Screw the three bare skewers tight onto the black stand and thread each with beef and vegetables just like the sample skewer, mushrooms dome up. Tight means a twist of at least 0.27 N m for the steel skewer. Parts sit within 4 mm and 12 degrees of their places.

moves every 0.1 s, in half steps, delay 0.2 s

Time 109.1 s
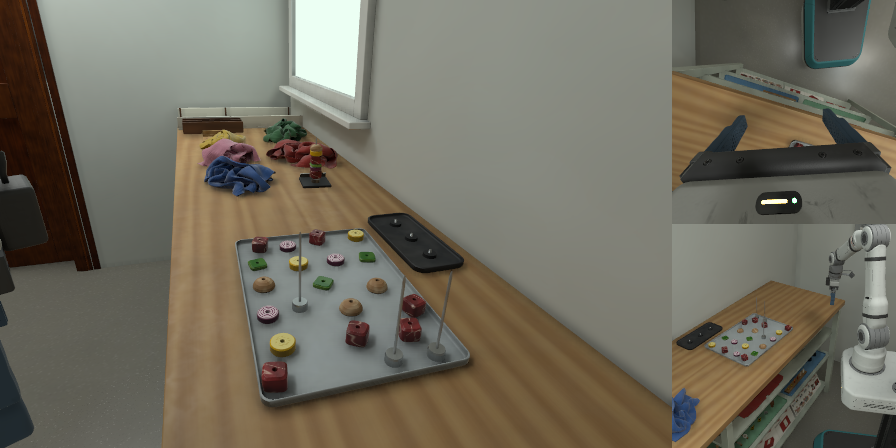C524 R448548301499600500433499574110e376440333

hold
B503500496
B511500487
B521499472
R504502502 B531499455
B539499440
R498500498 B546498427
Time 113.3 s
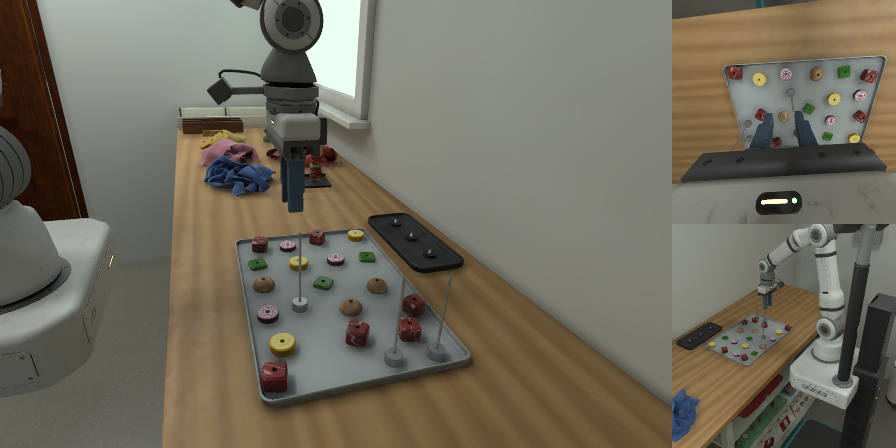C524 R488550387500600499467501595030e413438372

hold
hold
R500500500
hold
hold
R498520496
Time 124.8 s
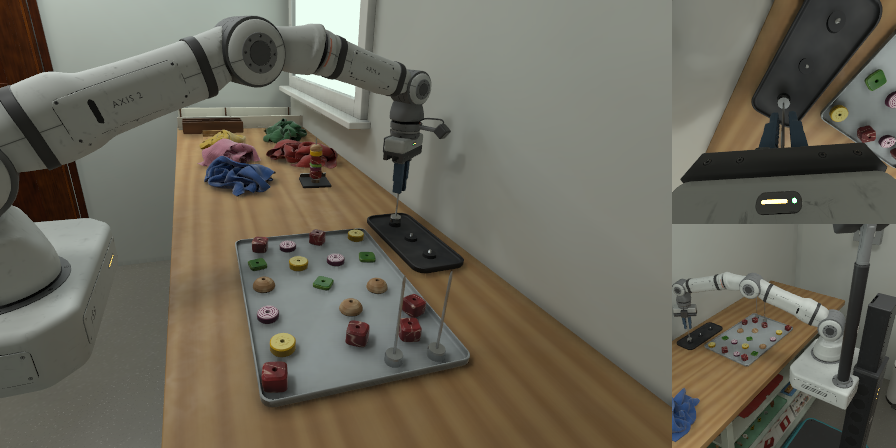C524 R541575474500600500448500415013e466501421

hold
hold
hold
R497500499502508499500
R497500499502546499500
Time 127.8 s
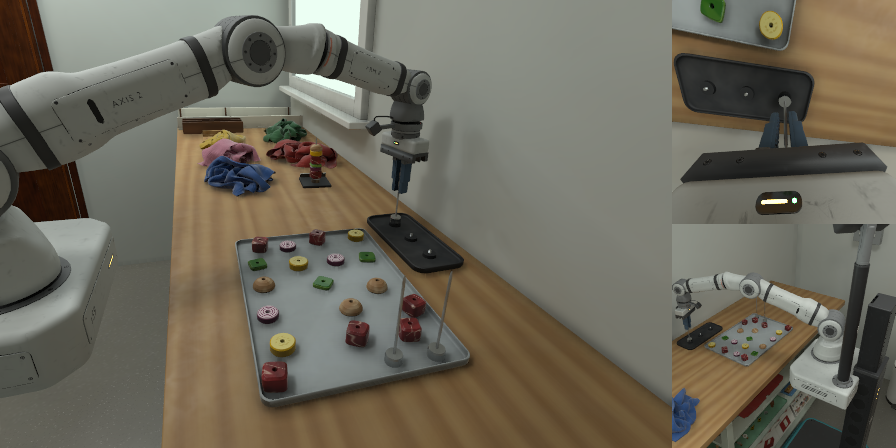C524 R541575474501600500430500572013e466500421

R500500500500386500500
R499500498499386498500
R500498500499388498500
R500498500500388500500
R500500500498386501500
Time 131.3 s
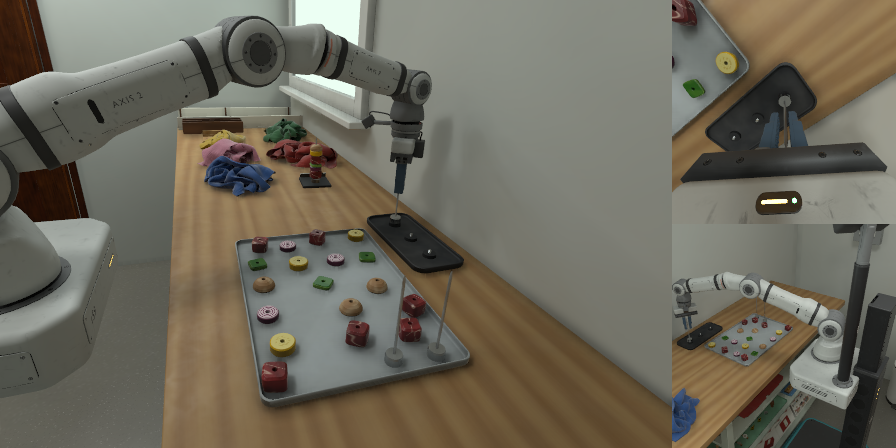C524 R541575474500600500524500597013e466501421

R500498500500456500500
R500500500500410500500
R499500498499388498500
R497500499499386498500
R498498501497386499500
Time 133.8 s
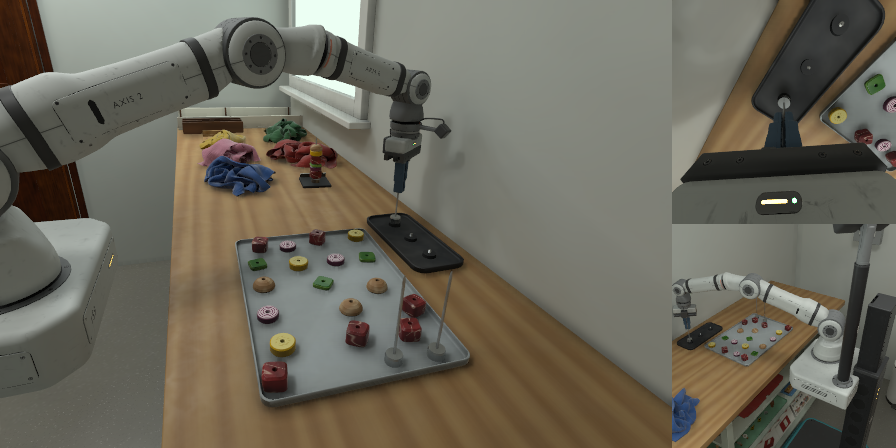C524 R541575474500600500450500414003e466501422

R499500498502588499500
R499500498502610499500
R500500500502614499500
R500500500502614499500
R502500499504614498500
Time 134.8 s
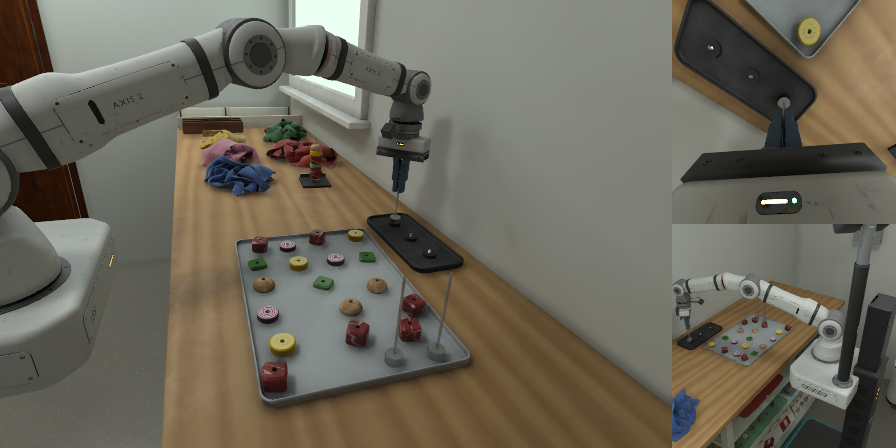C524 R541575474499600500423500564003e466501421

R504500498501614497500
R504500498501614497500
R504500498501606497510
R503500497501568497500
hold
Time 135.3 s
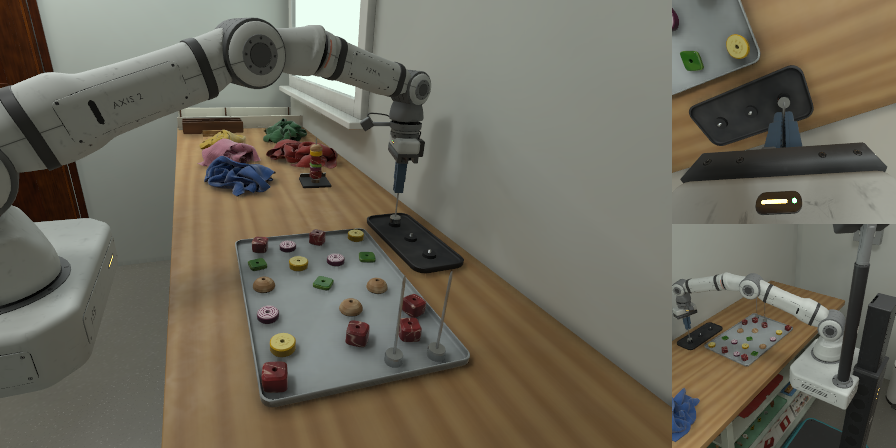C524 R541575474499600500504500600003e466501422

hold
R501500502500492500500
R500500500500456500500
R500500500500414500500
R500498500499392498500
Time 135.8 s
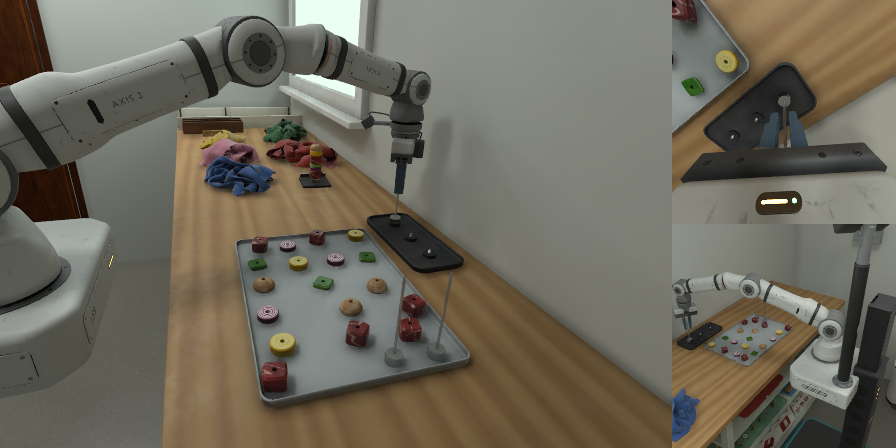C524 R541576474500600500519500598013e466500421

R500500500497386499500
R498500501498386501500
R498500501498386501500
R500498500500386500500
R500498500500386500500
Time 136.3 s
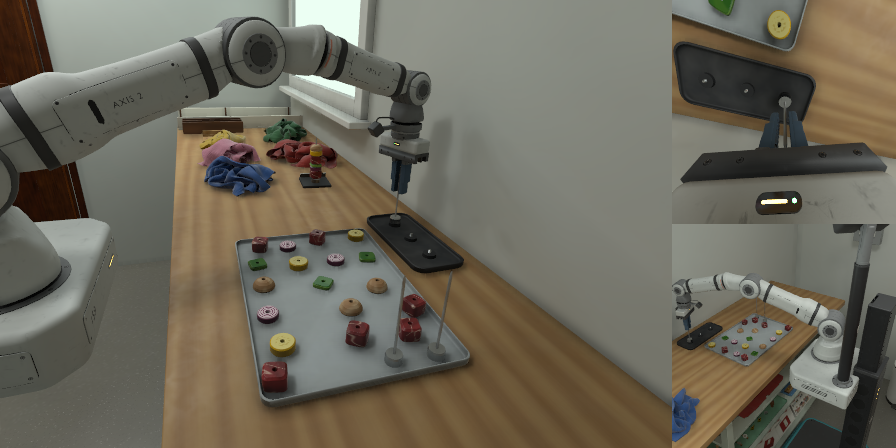C524 R541576474500600500430500571013e466501421

R500498500499388498500
R500500500499388498500
R500498500499386498500
R499500498498386501500
R499500498498386501500
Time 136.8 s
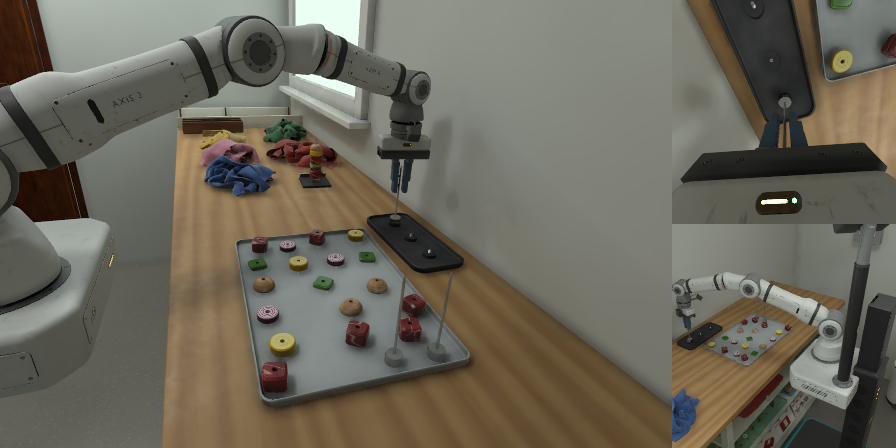C524 R541576474501600500402501478013e466500421

R500500500500394500500
R500498500500432500500
R500498500500474500500
hold
R500500500500500500487
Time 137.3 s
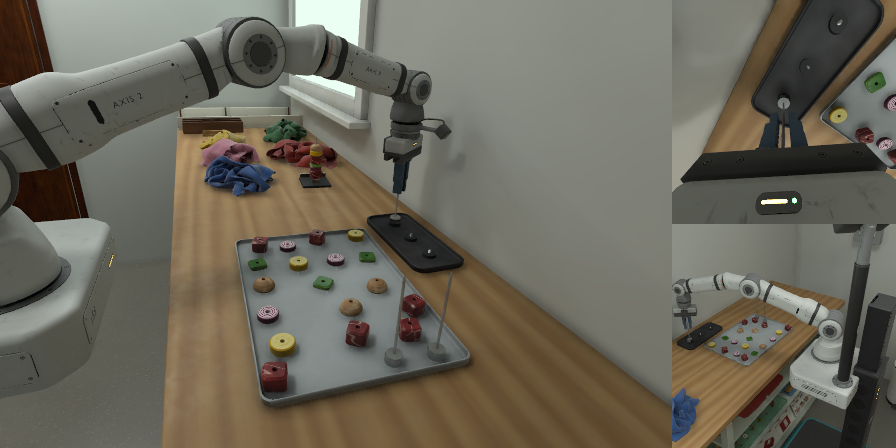C524 R541575474500600500449500414013e466501421

hold
hold
hold
R497500499502508499500
R497500499502546499500
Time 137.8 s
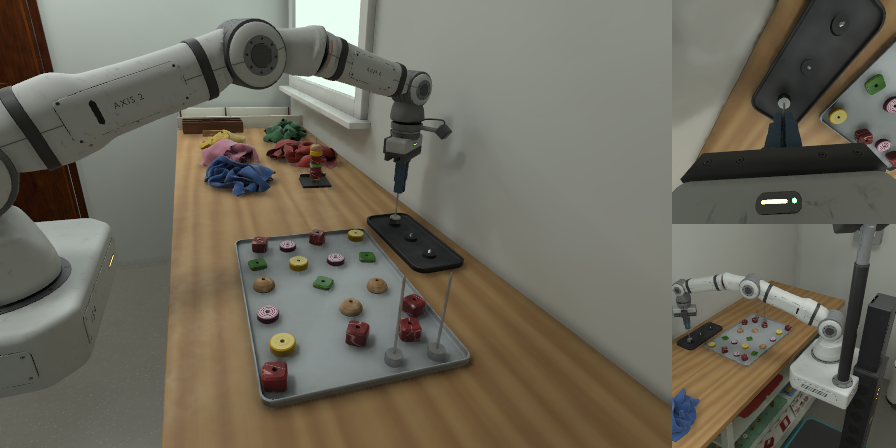C524 R541576474500600500450500414003e466501421

R497500499500588500500
R500500500502610499500
R500500500502614499500
R500500500502612499500
R501500502502612499500
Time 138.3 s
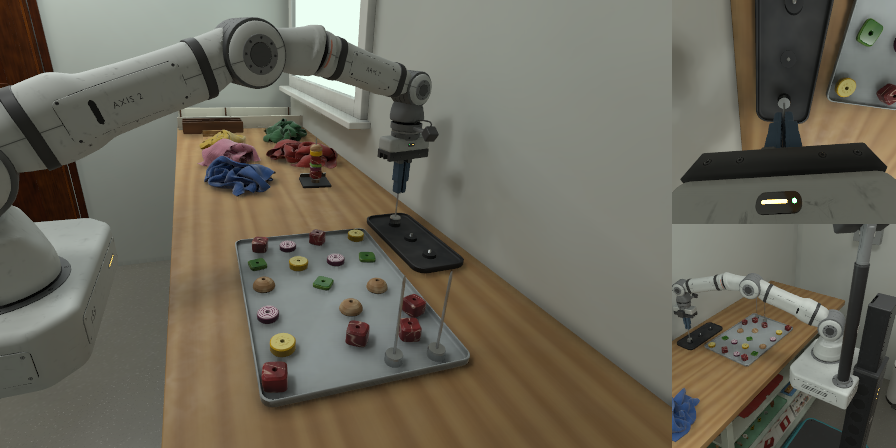C524 R541576474500600500405500468003e466501421

R501500502502614499500
R503500501502614499500
R503500501502614499500
R503500501501614497500
R504500500501614497500
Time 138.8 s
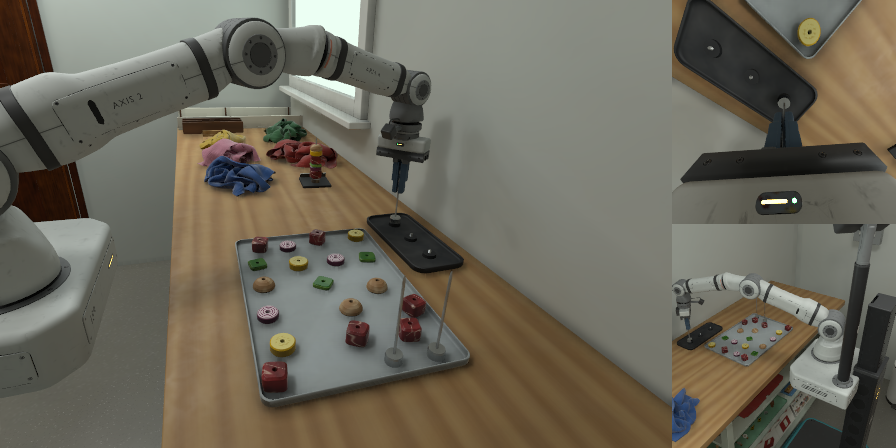C524 R541576474499600499423500564003e466501421

R504500500501614497500
R506500498501614497500
R506500498501606497510
R506500498501568497500
R506500498501528497500
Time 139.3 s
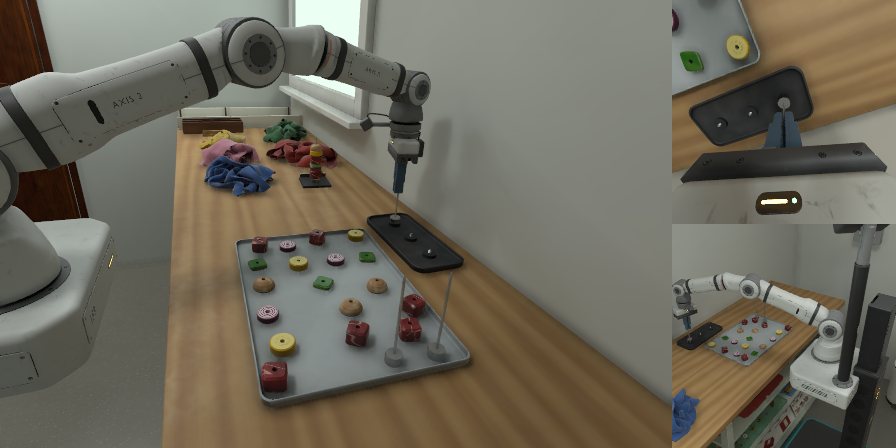C524 R541576474500600500513500599003e466501422

hold
R500498500
hold
hold
hold
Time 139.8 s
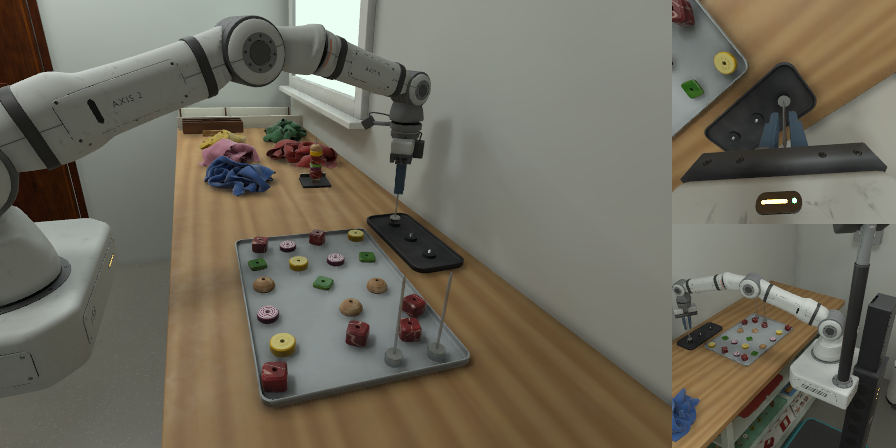C524 R541576474501600500525500597013e466500421

hold
R498500501500454500500
R498500501498408501500
R497500499498388501500
R500500500498388501500
R500498500500386500500
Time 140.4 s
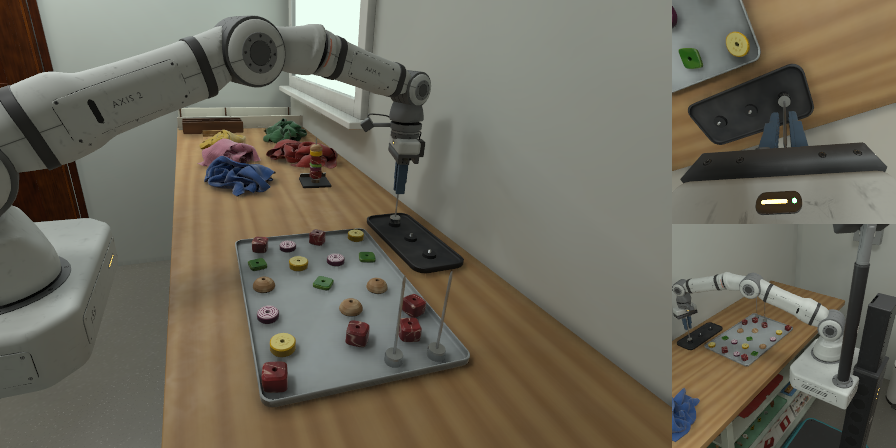C524 R541576474500600500474500596013e466501421

R500500500499386498500
R500498500499386498500
R500498500500386500500
R499500498498386501500
R499500498497388499500
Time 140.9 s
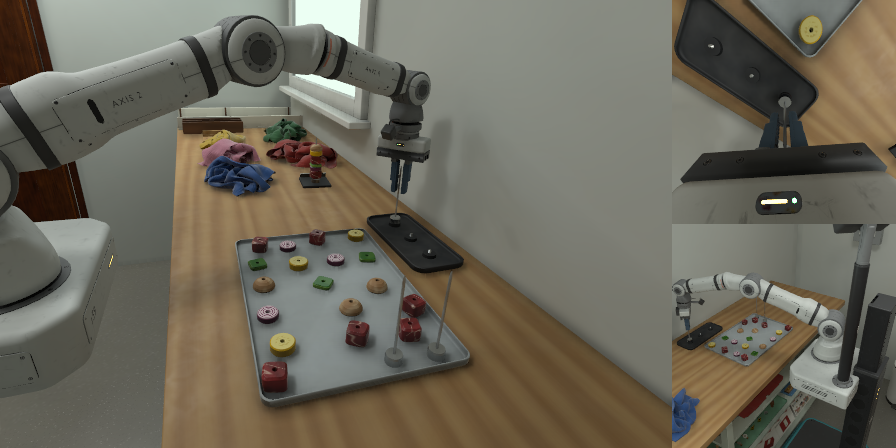C524 R541576474500600500404500528013e466501421

R498498501499388498500
R500498500500386500500
R500500500500386500500
R500502500500394500500
R498500501500432500500
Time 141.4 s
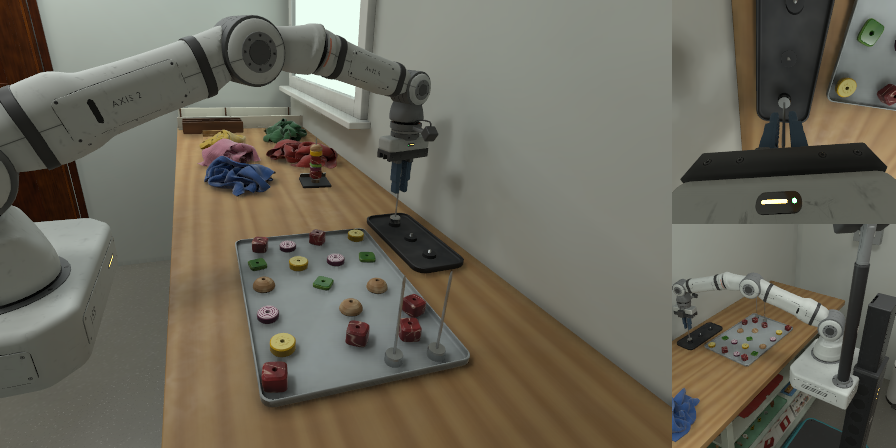C524 R541576474500600500426500433013e466500421

hold
R500498500499496498500
R500498500499500498487
R500498500500500500500
hold
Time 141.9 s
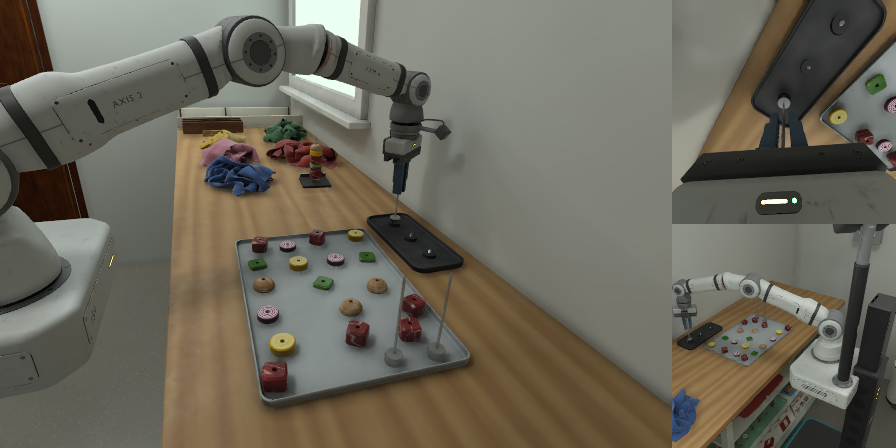C524 R541576474501600500450500414013e466500421

hold
R499500498500508500500
R499500498502546499500
R501502497502586499500
R501502497502610499500
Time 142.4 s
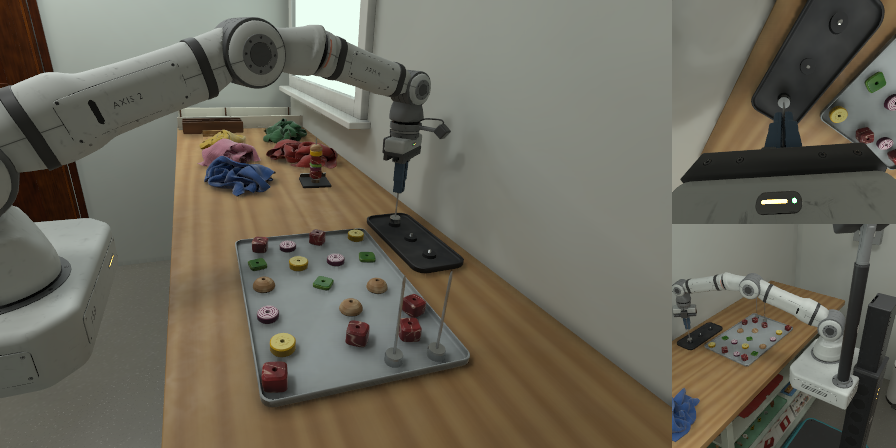C524 R541576474500600500439500421003e466501421

R501502497502614499500
R501502497502614499500
R502500499502614499500
R502502499502616499500
R502502499502616499500
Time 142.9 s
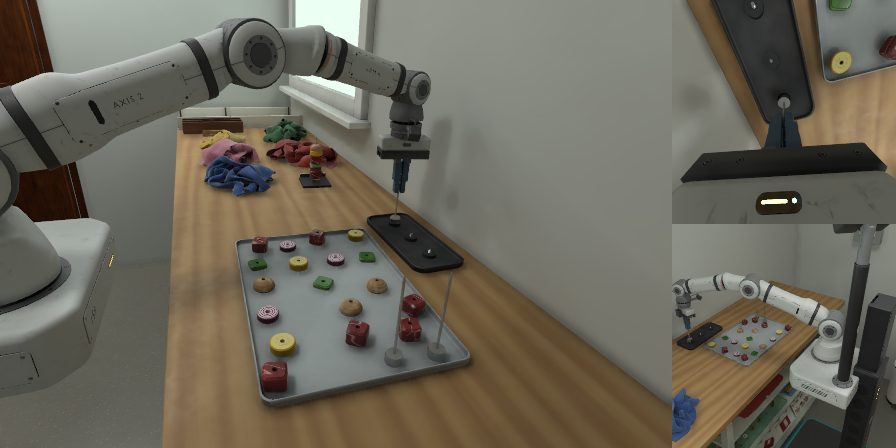C524 R541576474500600499400500507003e466501422

R502502499504616498500
R502502499503614497500
R502502499501614497500
R501502497502614499500
R501502497502616499500
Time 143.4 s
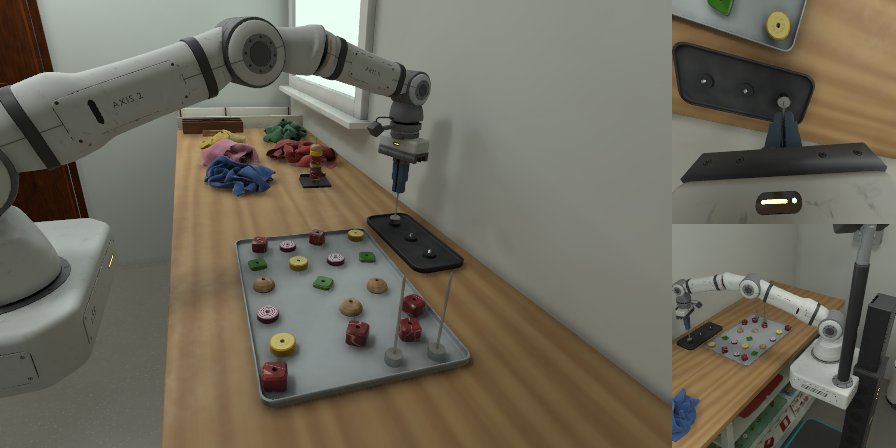C524 R541576474500600500454500589003e466501421

R501502497500608500510
R503502497500570500500
hold
R500498500
R499498503502492499500
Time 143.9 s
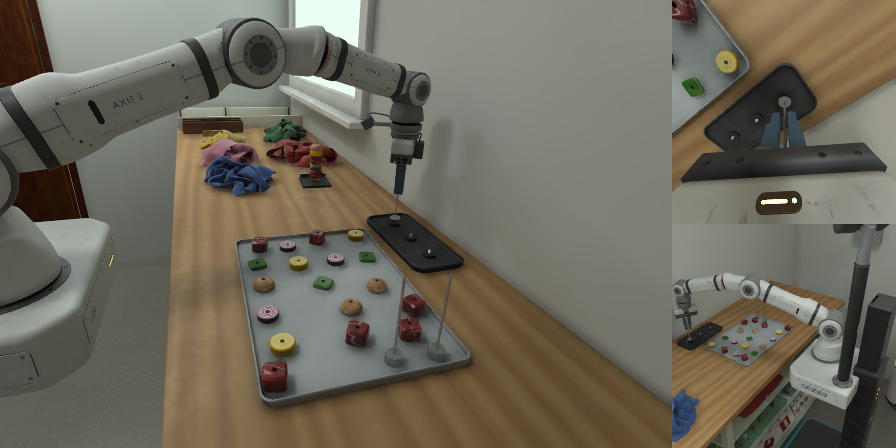C524 R541576474500600500524501597013e466501421

R498498501500456500500
R500500500500414500500
R500500500499390498500
R500498500499386498500
R499498498498386501500
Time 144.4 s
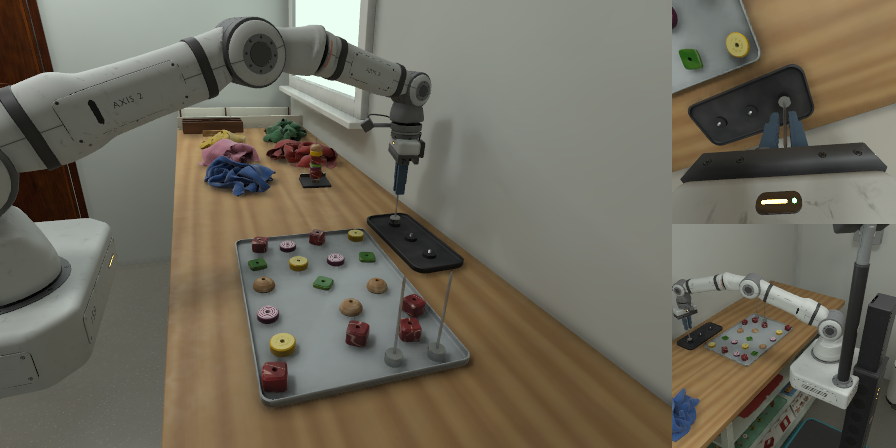C524 R541576474500600500484500599013e466501421

R500500500498388501500
R500502500500388500500
R500498500499386498500
R499498498499386498500
R498498501500386500500
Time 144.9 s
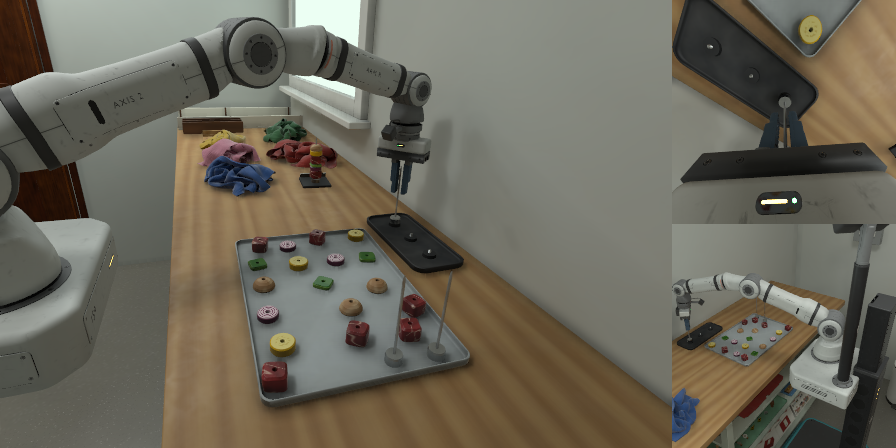C524 R541576474500600500404500528013e466501421

R500500500498386501500
R500500500497386499500
R500500500499388498500
R500498500500394500500
R499498498500432500500
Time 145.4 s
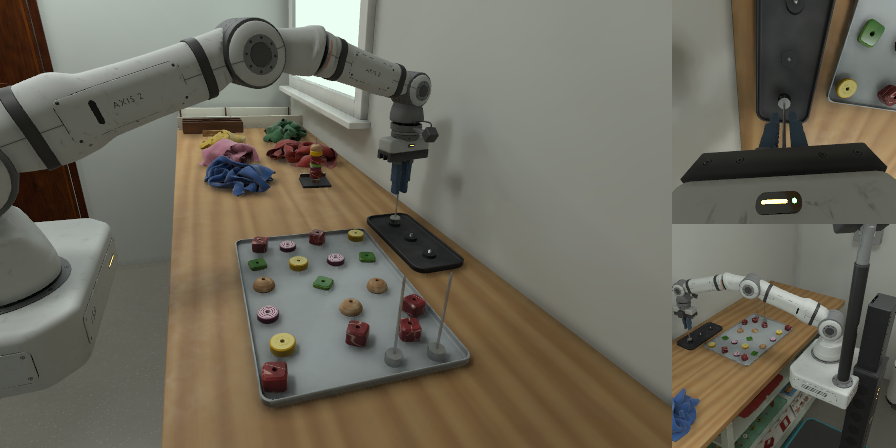C524 R541576474500600500426500433013e466501421

R500500500500474500500
hold
R498500501500500500487
hold
hold
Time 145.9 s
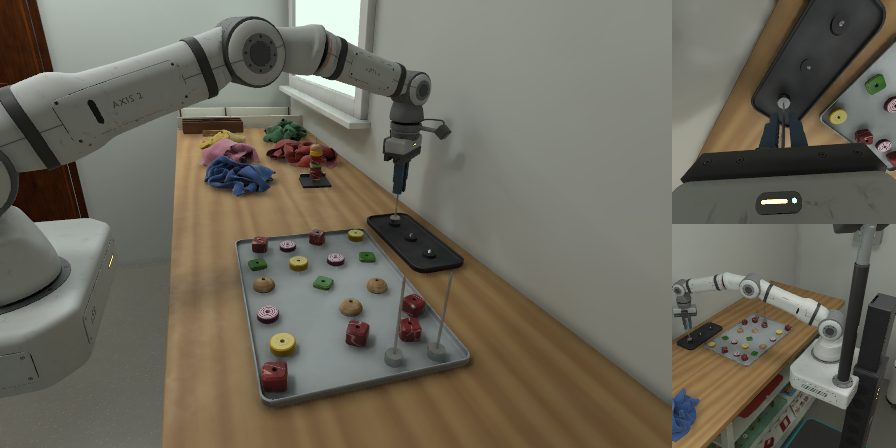C524 R541576474500600500449500414013e466501421

hold
hold
hold
R499500498500506500500
R499500498502540499500
R499500498502578499500
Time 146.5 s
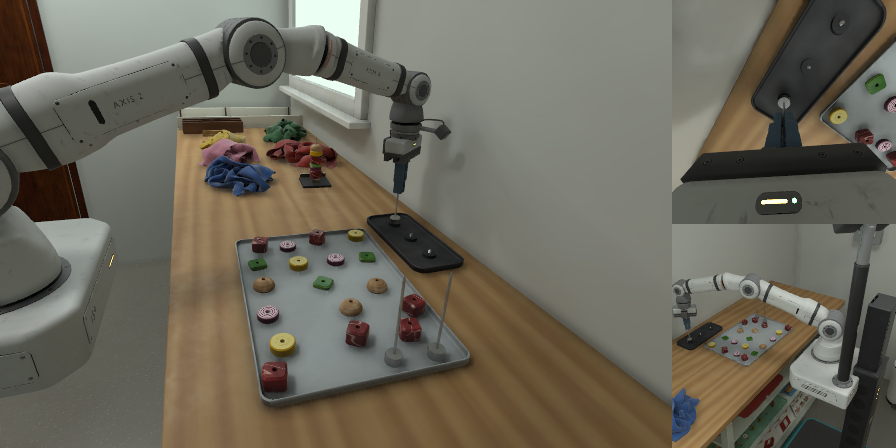C524 R541576474500600500450500414003e466501422

R499500498502598499500
R499500498502600499500
R500500500502600499500
R502500499502602499500
R502500499502602499500
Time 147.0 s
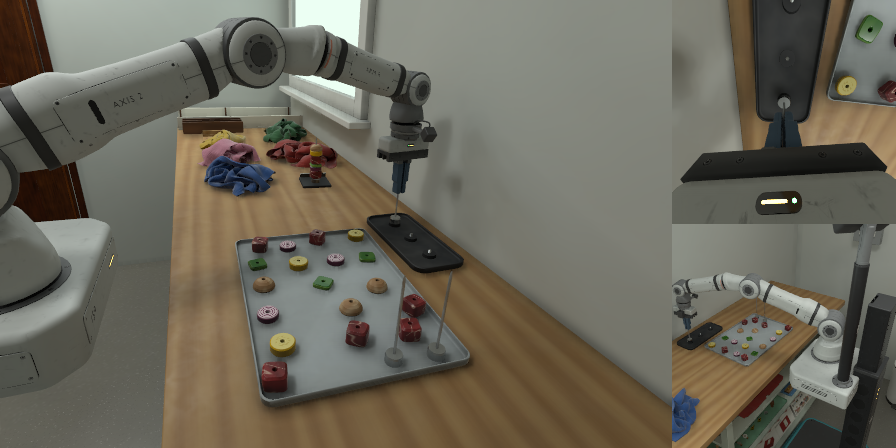C524 R541576474500600499405500468003e466501422

R502500499502600499500
R502500499502600499500
R502500499501600497500
R502500499501600497500
R502500499501594497510
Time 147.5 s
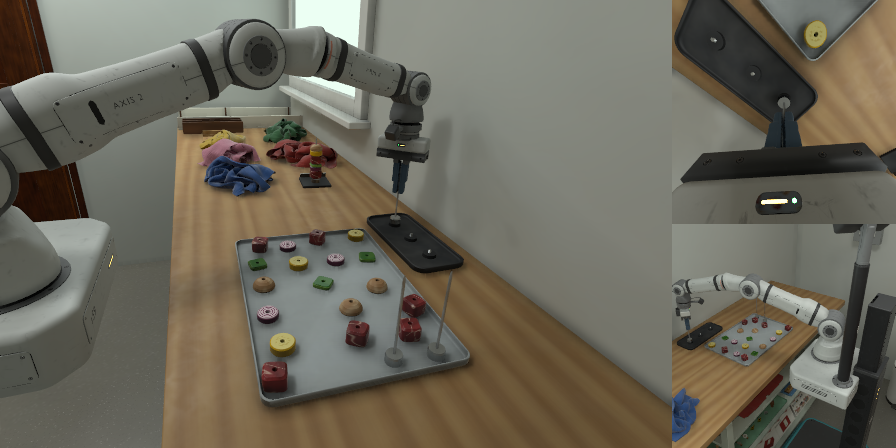C524 R541576474499600499416500555003e466501422

R504500498501562497500
hold
R500498500
hold
hold
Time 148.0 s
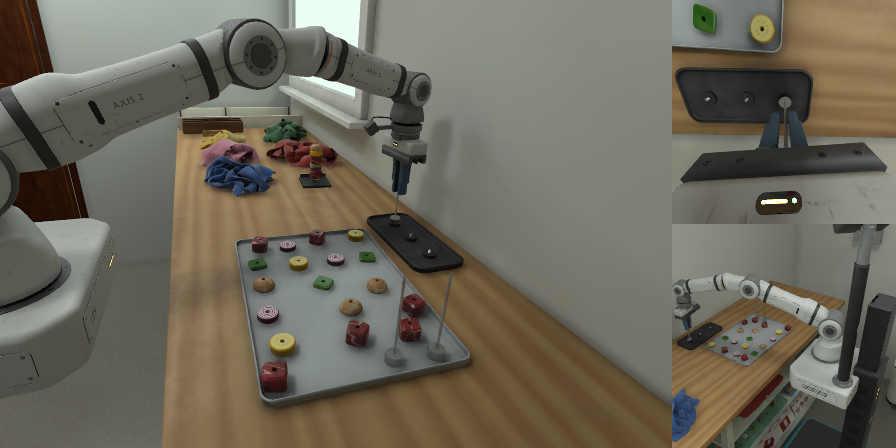C524 R541576474500600500457500590013e466501421

hold
R500500500501484502529
R497500499500466504500
R497500497496444506500
R495500498492426507500
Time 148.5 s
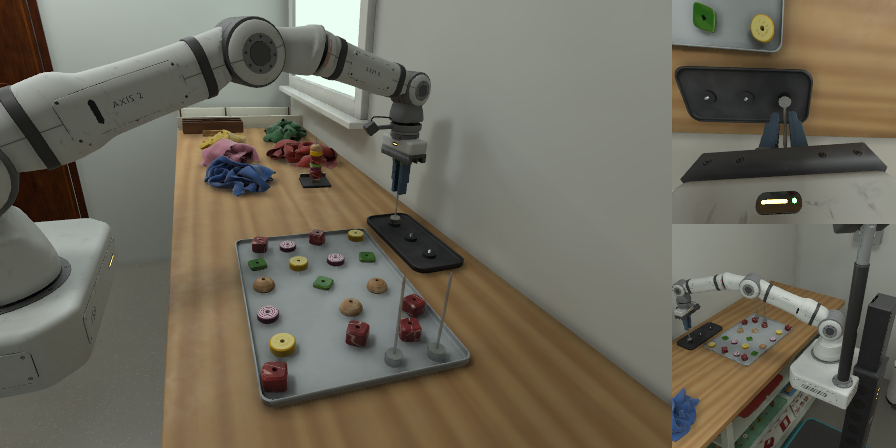C524 R541576474499600500450500587016e466502421

R495500498490416508500
R497500497490414506500
R498500494489414505500
R498498494488414503500
R500500496487414499500
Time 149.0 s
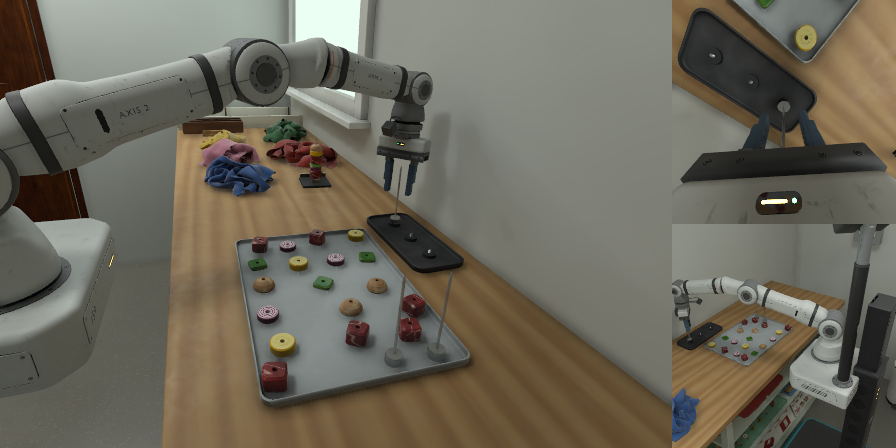C524 R540576473496600491406499535042e467510424

R501498497486414497500
R501498497488414496500
R502500499488414496500
R502500499489412494500
R503500501490412491500
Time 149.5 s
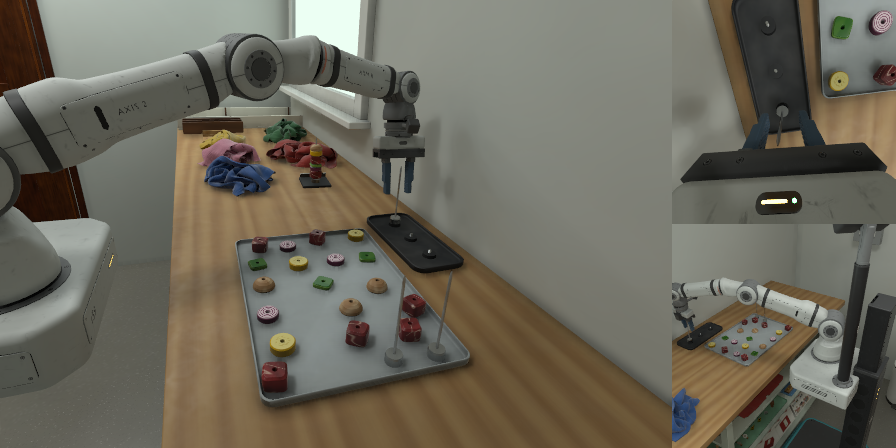C524 R541576472508598481409500460042e463502426

R503498501494414490500
R503500503495414489500
R504500505495414487500
R502504506497418486500
R500520504498434490500
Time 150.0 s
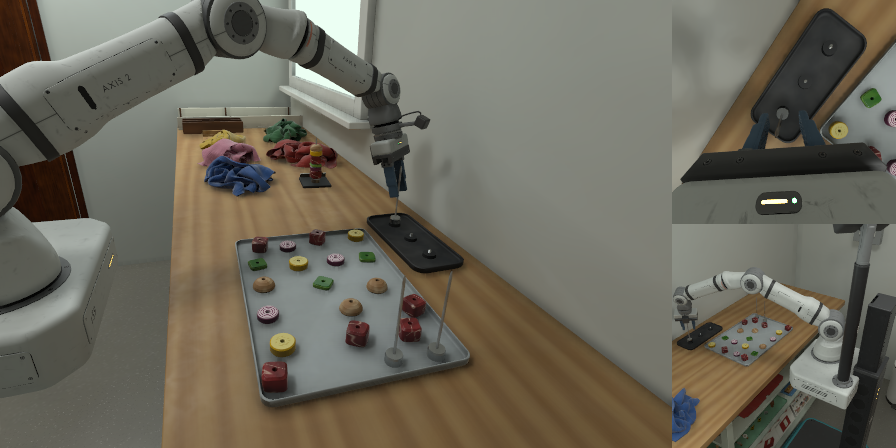C524 R541576472527595487457500410042e457489424

R499540503500456494500
R501562502501478497500
R501570502
R500560500
R500542500500500500460
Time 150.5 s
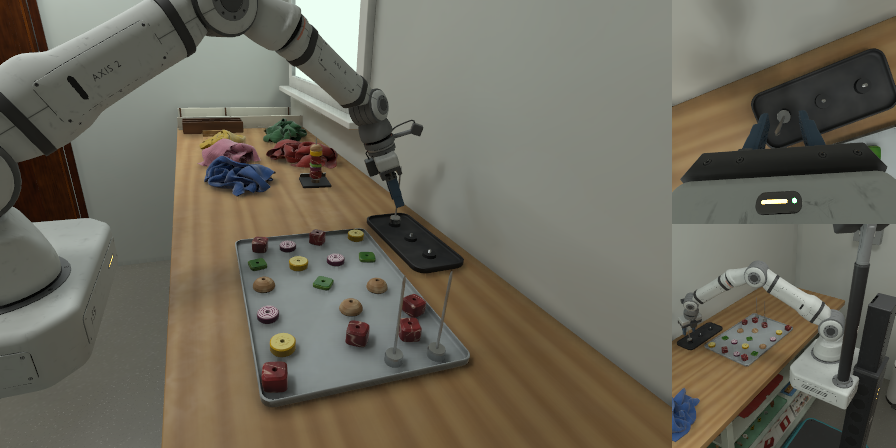C524 R542586473537593503507500400042e457486422

R500520500500500500460
R500508500500500500460
R498500501500500500464
hold
hold
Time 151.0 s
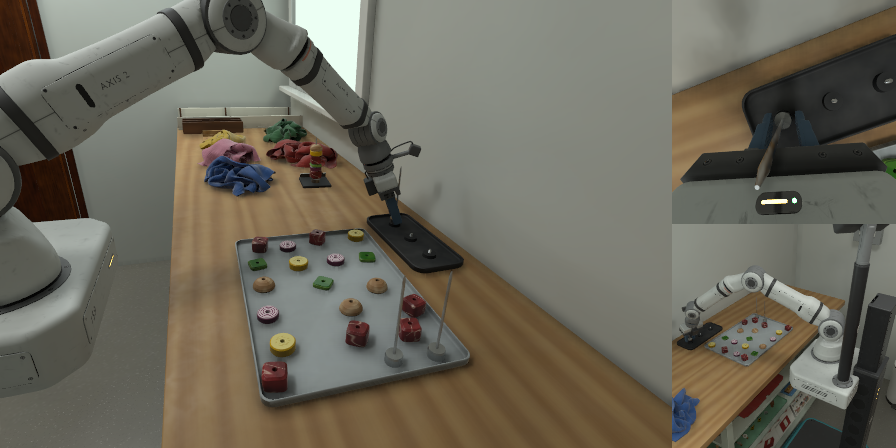C524 R542594474537593503507501400026e458489423

R498498496500502500500
R498498496500516500500
R498498496498530501500
R498498496498538501500
R498498496500538500500
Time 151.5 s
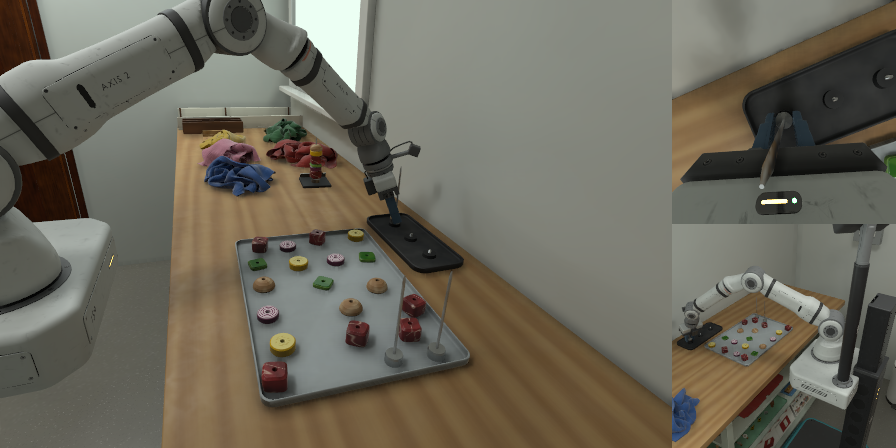C524 R542594474537593499497500400025e458490424

R498498496500538500500
R498498496500538500500
R497498497500538500500
R497498499500538500500
R497498499501538502500
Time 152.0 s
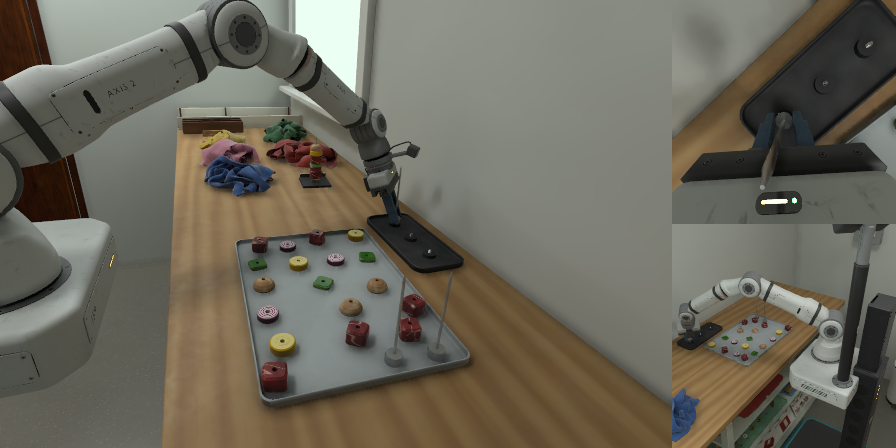C524 R542594474535593488467500406025e458494427

R497498499501536502500
R497498499500522500500
hold
hold
R500498500500512500500
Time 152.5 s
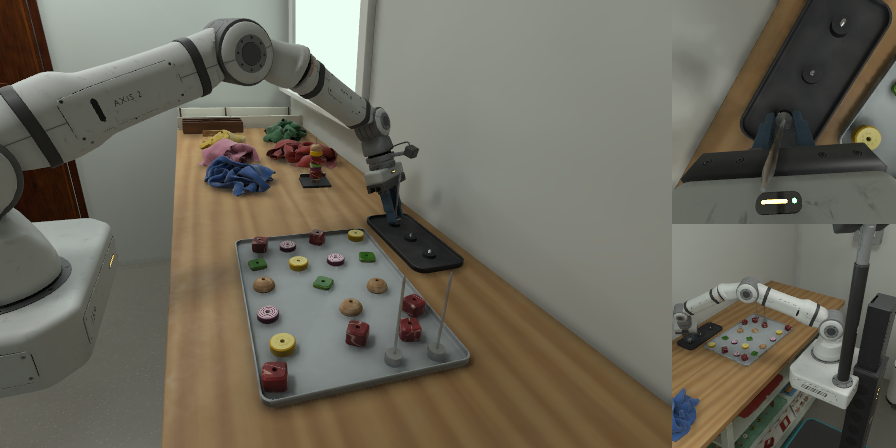C524 R542594473531593479443500418025e459501430

R498498501500522500500
R498498501500526500500
R498498501500524500500
R498498501500516500500
hold
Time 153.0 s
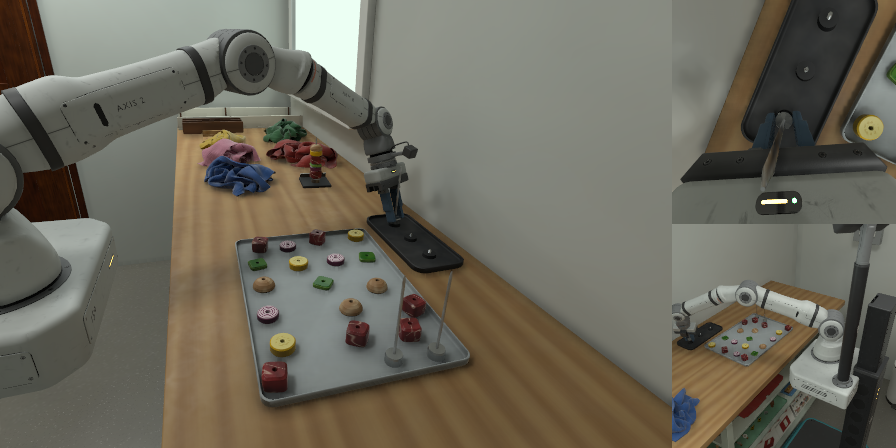C524 R541594473527593474430500429025e460506431

hold
R500498500500510500500
R498498501501520502500
R498498501500526500500
R498498501500524500500
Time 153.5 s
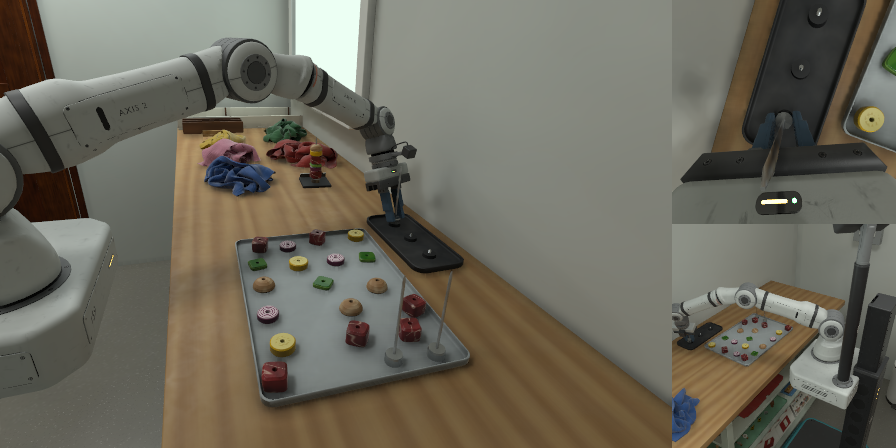C524 R541594473524593472424500435025e461508431

R498498501500516500500
hold
hold
R500498500500510500500
R500498500500520500500
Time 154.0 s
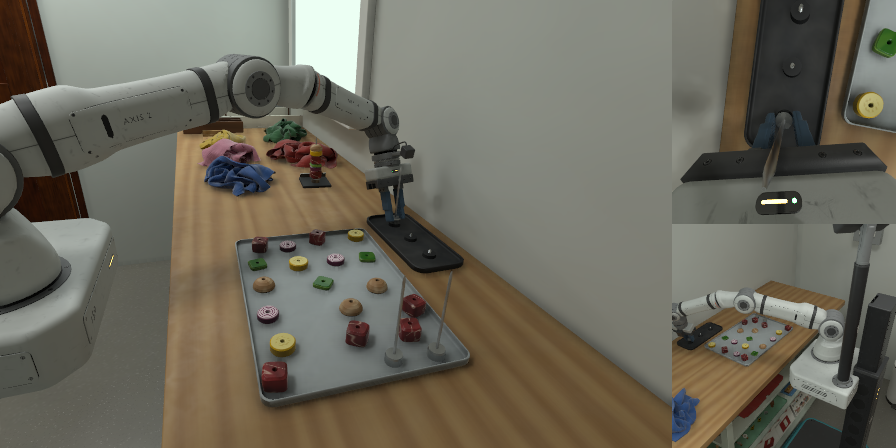C524 R541594473520593469416500446025e462514432

R500498500500526500500
R500498500500524500500
R500498500500516500500
hold
hold
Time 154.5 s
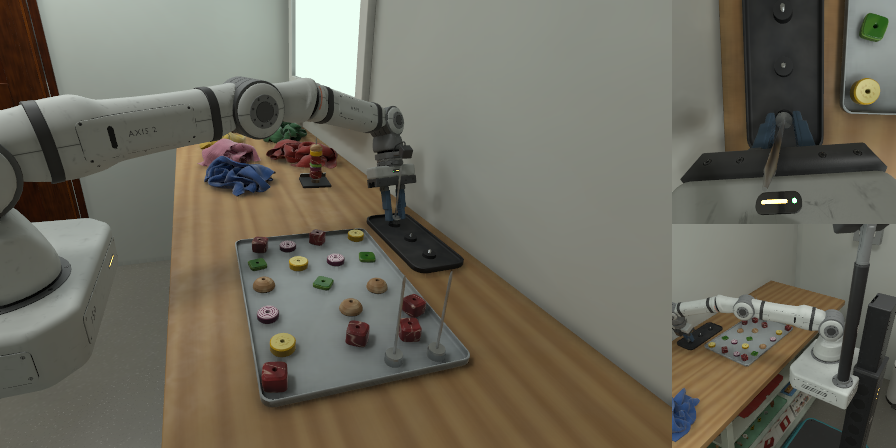C524 R541594473514593465407500462025e464525433

hold
R500498500500500500517
hold
hold
hold
hold
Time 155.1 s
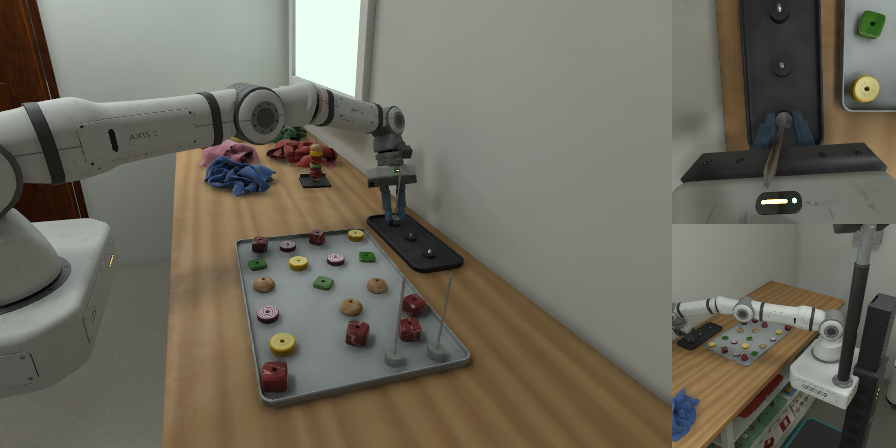C524 R541594473514593465407500463034e464526433

hold
hold
R500500500
hold
hold
R500500500500482500500
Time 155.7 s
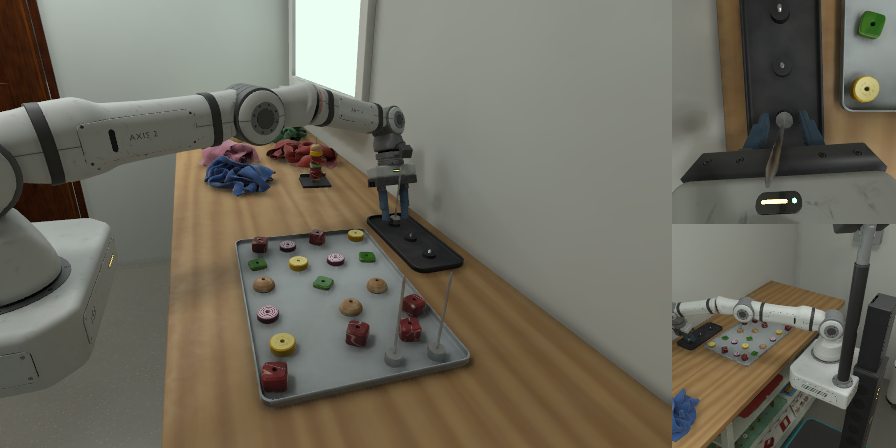C524 R541594473514593465407500463042e464527433

R500500500500462500500
R500496500502436499500
R500498500502418499500
R500498500500408500500
R498498501500408500500
